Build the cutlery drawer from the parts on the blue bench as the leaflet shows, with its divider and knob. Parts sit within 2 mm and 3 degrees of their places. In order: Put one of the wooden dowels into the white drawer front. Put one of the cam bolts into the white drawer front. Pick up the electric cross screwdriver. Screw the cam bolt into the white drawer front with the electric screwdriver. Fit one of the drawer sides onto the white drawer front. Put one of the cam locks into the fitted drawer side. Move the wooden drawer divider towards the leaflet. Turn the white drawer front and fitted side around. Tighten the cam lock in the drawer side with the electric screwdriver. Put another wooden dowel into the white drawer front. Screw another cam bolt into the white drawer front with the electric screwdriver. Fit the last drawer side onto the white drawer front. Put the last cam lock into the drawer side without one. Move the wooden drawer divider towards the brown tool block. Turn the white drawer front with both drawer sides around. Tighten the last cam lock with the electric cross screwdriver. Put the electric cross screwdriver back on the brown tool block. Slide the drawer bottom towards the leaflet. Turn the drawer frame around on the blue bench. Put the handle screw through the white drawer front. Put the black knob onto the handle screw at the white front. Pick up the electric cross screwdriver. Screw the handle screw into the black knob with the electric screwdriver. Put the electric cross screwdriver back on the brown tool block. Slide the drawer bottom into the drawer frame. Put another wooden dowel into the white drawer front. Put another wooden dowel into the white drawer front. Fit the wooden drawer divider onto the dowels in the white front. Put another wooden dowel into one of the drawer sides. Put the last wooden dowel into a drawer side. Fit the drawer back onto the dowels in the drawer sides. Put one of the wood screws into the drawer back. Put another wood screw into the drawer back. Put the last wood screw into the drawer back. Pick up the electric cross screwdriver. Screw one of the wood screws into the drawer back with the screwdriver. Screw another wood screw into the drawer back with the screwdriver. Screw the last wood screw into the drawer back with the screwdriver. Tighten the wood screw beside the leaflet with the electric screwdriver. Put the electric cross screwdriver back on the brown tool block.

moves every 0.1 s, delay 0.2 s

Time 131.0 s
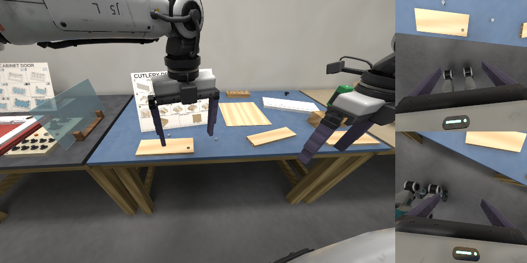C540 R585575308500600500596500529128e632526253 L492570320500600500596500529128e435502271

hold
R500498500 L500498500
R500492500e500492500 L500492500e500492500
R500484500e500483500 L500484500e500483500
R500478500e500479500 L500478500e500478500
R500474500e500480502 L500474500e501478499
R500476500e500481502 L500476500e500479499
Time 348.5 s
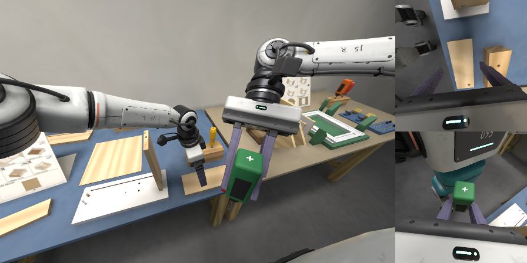C540 R518566278472570435408500539041e606514293 L503626328518598504473502596116e440530282

Le501504501
L500500501
hold
hold
hold
hold
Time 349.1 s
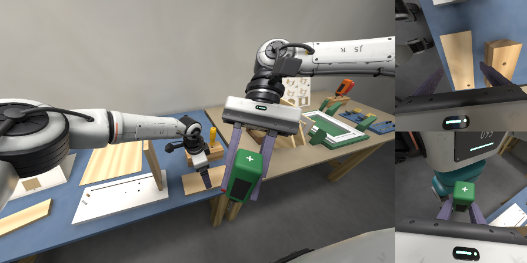C540 R518567278472570435408500539041e606514293 L506631330520598505474500597116e440534282

L501510500e499512501
L502521499e500522502
L502526499e504522502
Re501500500 L502524500500499501500e504521501
L502519499e503520500
L501512500
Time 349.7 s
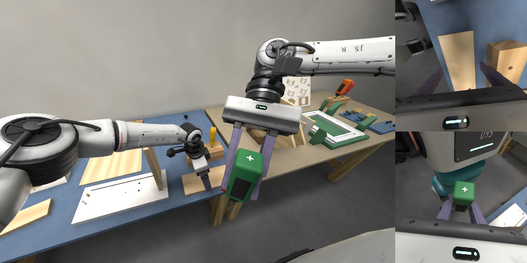C540 R518566278472570435408500539041e606514293 L507640330520598505474500597116e441543283

L500506500
hold
hold
L500500500500500500460
L500500500500500500460
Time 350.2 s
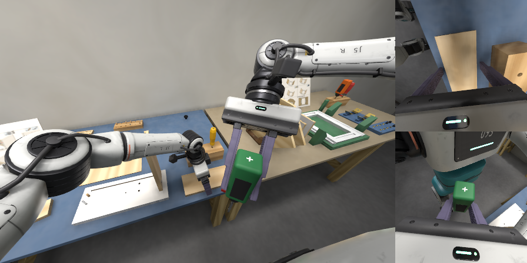C540 R518567278472570435408500539041e606514294 L507645330519598505473500596116e442547283

L500500500500500500460
hold
L500500500500500500460
L500500500500500499490
L500500500500500499490
L500500500500500500490
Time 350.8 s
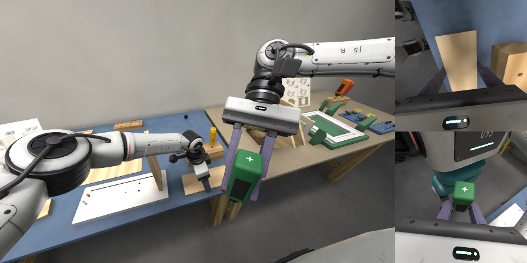C540 R518567278472570435408500539041e606514294 L507645330520598505474500596095e442547283

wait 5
R511495495 L500488500
R524489489 L500476500
R536484484 L500468499500498499500
R542482481 L501464498499495497500
R544482480 L500457497498490495500
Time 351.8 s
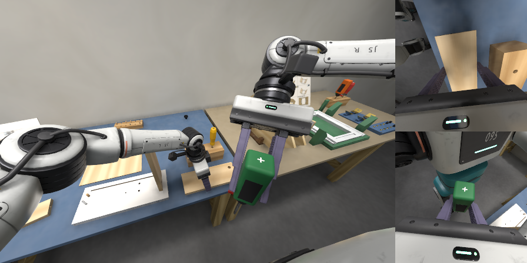C540 R525564275472570435408499539041e615518286 L507638330519598506473500596095e440542283

R543482480 L500452496497485493500
R536485483 L500449495497483492500
R526489488 L500448495496483492500
R514494494 L499448496496483492500
L499448496496484492500
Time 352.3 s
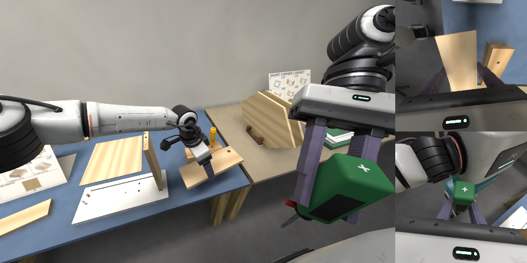C540 R546555265471570435408499540041e627533272 L507613328529595508451508587095e428526280

L500448496495484491500
L500449495495484491500e486475487
R500499500 L499449495495484492500
L500448496495484492500
L500448496494484491500
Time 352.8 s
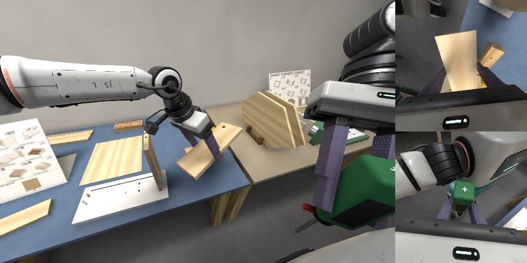C540 R548554264472570434408500539041e628533272 L507585326540591511429524566095e420512273

L500448495493485491500
L499448495493485491500
L500447496493485491500
L500447496493485491500
L499448496493486491500
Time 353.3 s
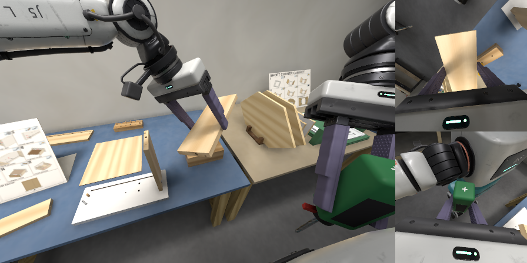C540 R548554264472570435408500539041e627533272 L507556323551585513418543537095e415502265

L499449496493486490500e498484486
L499451495492486490500e499484486
L496457495492487491500
L491465494492487491500
L485479492491487490500
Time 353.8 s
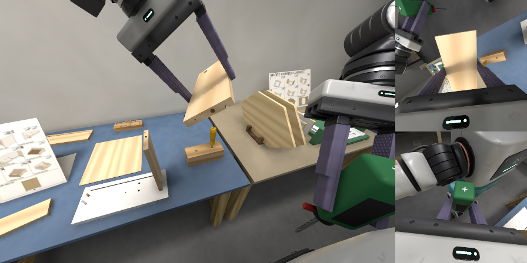C540 R548554264472570435408500539041e627533272 L506528321561578516421561507095e413494258

L478491489490488490500
L471505487490488491500
L466515486490488491500
L464521484490489490500
L462524484489489490500
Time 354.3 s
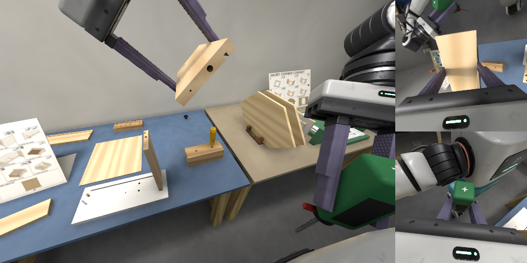C540 R548554264472570435408499539041e627533272 L495523315570569519435572476095e396497248

L461525484488489491500
L460524483488489491500e468523467
L461525483488490490500e471526466
R500499499 L461524483488490490500e474529467
L461525484487491490500e478529466
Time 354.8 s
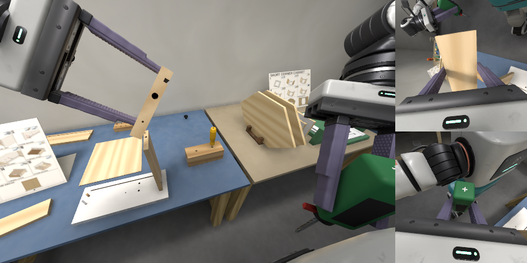C540 R548554264472570435408499539041e627533272 L473536306578559521458574448095e376511231

R500499500 L461525484487491490500
L461525484487491490500
L461524483487492490500
L460524483487492490500
L460524484487492490500
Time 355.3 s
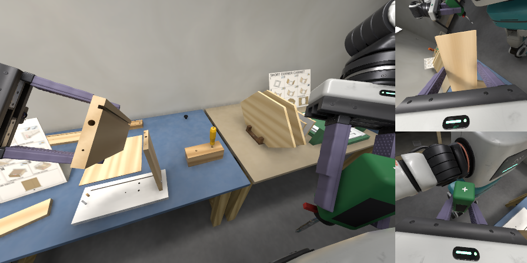C540 R548554264472570435408500539041e627533272 L454548299584550523481566427095e367524215

L461525484486493490500
L461525484486493490500
L461525484486494490500
L461524484486494490500
L461524484486494489500
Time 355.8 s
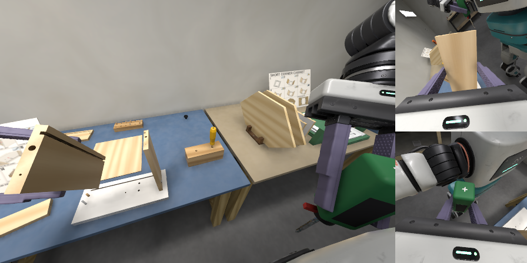C540 R548554264472570435408500539041e627533272 L432562290589538524505545411095e365537199

L461525484485495489500
L461525484485495490500
L462523485486495490500
L468519487488496491500
L476515490491498493500
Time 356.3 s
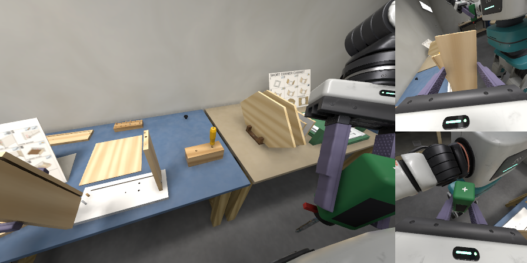C540 R548554264472570435408500539041e628533272 L410576281593527525521516404095e365542193

L488508496495499497500
L497502499
hold
hold
hold
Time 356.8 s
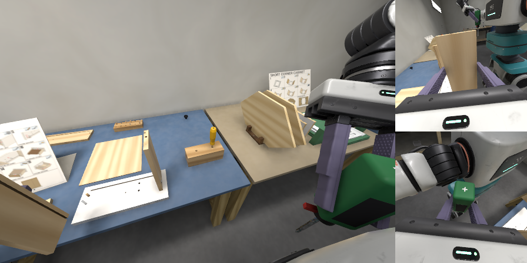C540 R548554264472570435408500539041e627533272 L399583277594521526526500404095e365543195

hold
R500499500
R500498500
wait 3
B504500500
B515500500
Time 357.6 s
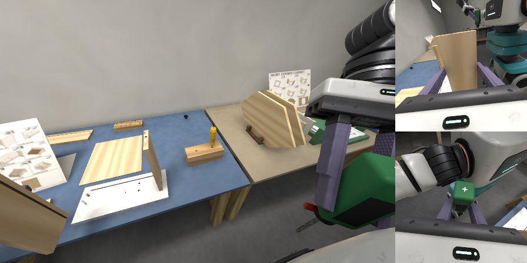C540 R548554264472570435408500539041e627533272 L399583277594521526526500404095e365543195

B531500500
B545500500
B552500500
B552500499
B545500499
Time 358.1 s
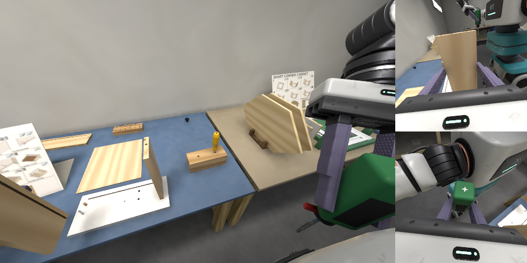C540 R548554264472571435408499539041e627533272 L399583277594521526527500404095e365543195

B534500500
B519500500
hold
hold
hold
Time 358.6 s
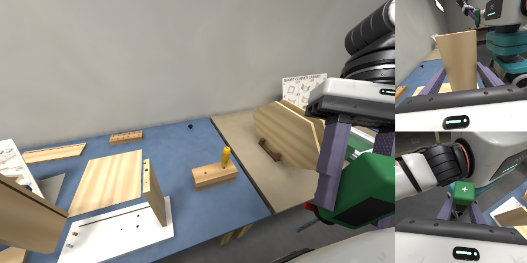C540 R548553264472570434408500539041e628532271 L399583277594521525526500403095e365543194

hold
hold
hold
hold
L500507500
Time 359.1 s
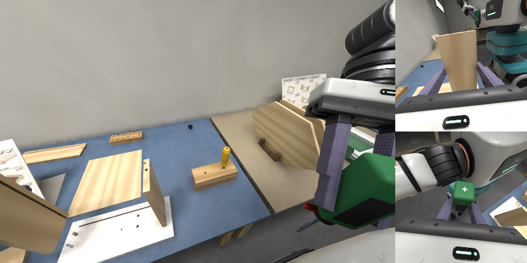C540 R548554264472570435408500539041e627533272 L399583277594521526526500404095e365543195

L499515501
L499517501500500499500
L499515500
L500509500
hold
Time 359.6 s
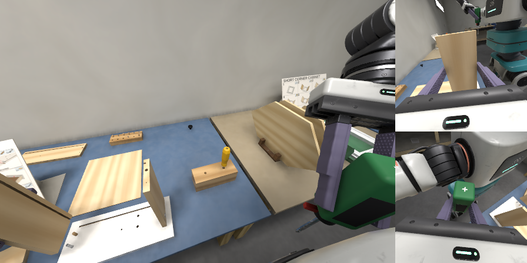C540 R548554264472570435408500539041e627533272 L399589277595520526526500403095e365544198

hold
hold
hold
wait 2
L500507499
L500514499
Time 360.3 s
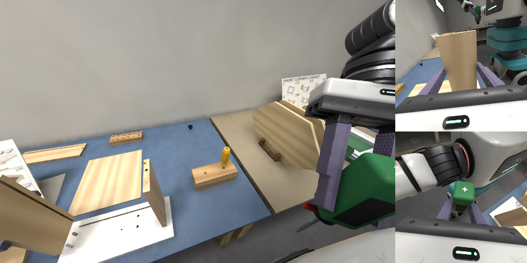C540 R548554264472570435408500539041e627533272 L399590277594520526526500404095e365544199

L500514500
L500510500
L500507500
L500506500
hold
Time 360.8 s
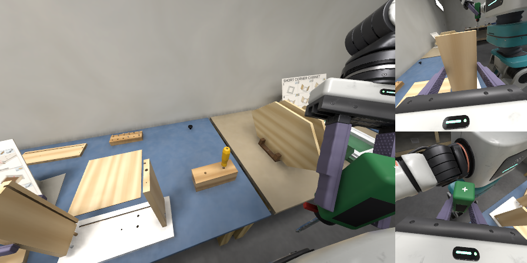C540 R548554264472570435408500539041e627533272 L399596277594520526526500404095e364545201

hold
hold
hold
L500504500
L500509500
L499512500
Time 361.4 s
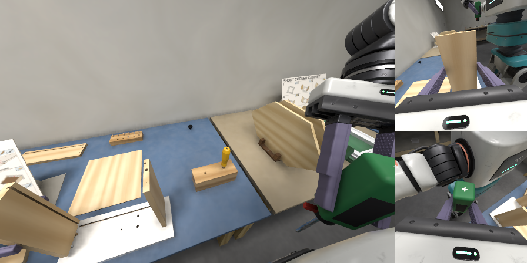C540 R548554264472570435408500539041e627533272 L399598277595520526526500404095e364546202

L500515500
L500517500
L499520500500499502500
L499522500
L499523500
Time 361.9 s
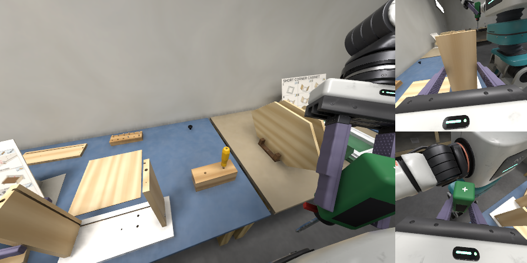C540 R548554264472570435408499539041e627533272 L399601278595518526526500403095e364548206

L499522499
hold
hold
L499511500
L499505500498499505519
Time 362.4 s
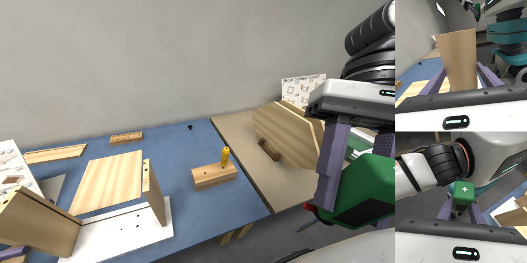C540 R548554264472570435408499539041e627533272 L399602278595515526526501404095e364549207

L499503499
hold
hold
L498500500
L490494497
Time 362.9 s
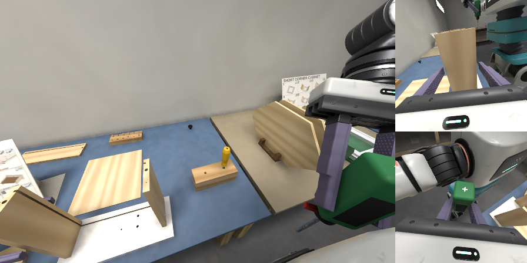C540 R548553264472570435408500539041e627532272 L399603277595519526527500404114e364547204

L482488494500501502460
L479484493503502506460
L480482494505503510460
L483482494506503514500
L486483495507504516500
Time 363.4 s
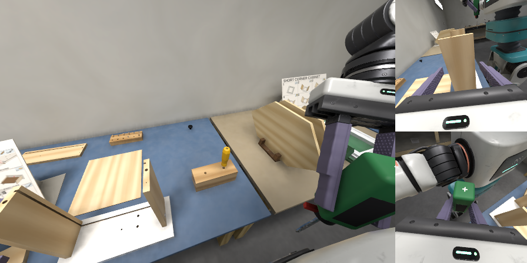C540 R548553264472570435408500539041e627533272 L391597275593525525525505403114e364545201

L487483495508505516460
L486483495508506515460
L486483495507506515460
L486483495507507515460
L486483495506507515460
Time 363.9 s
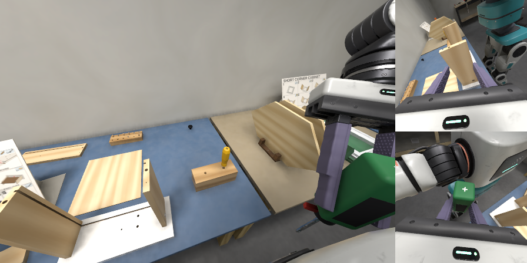C540 R548554264472570435408500539041e627533272 L383588272585548523512524404073e365542193

L486483495506508516460
L486483494506508516466
L486483494505509515500
L488484496505509514500
L492487498505510515500
